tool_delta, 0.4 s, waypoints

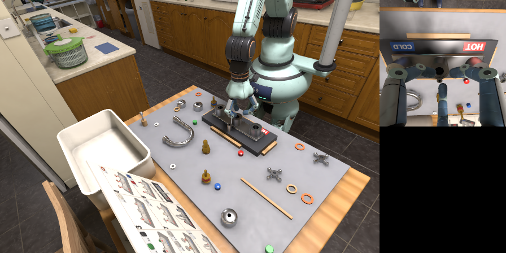R 130 512 628, 1 100 -4, 17 -4 -99, 29, tips 0 -23 133, 20 11 133, -19 11 132. Base. Camera 1472, -8 66 75, 99 12 0

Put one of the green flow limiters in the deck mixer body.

R501502501500500500501t500499500i500500500m500500500 B490548500
